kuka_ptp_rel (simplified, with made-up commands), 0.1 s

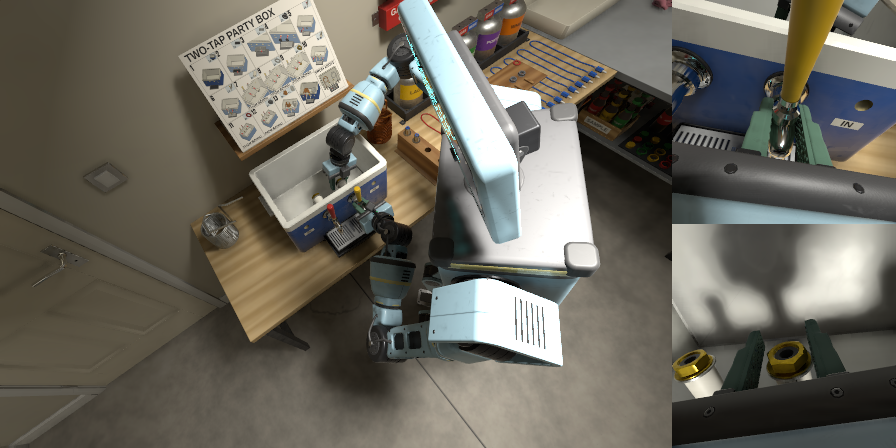R joints 114 49 -120 111 85 -56 -74, 460 -230 144, 15 13 -98, -68 -70 -20, 42. L joints 45 11 -79 117 -16 -62 -130, 363 -143 163, 69 -63 -36, -68 -73 -2, 23. Torso joints 495. Base. Camera 175 386 1079, 24 -42 -87, -96 -22 -16

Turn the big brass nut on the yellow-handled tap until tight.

R: PTP_REL {A1 -1.86, A2 3.66, A3 0.43, A4 2.40, A5 -5.37, A6 6.09, A7 1.10}
R: GRIP(2.1)
L: GRIP(0.0)
